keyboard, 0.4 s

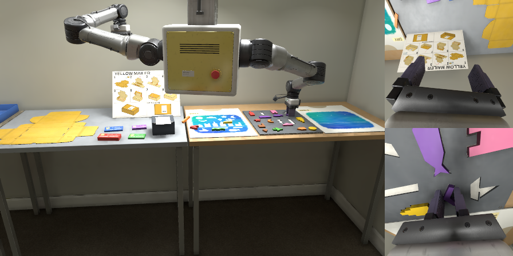R 602 589 1751, 0 100 0, -5 0 100, 23. L -398 166 1734, 0 100 0, -98 0 18, 94. Base. Camera 613, 0 36 93, 100 1 0

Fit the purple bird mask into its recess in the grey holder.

R> z15
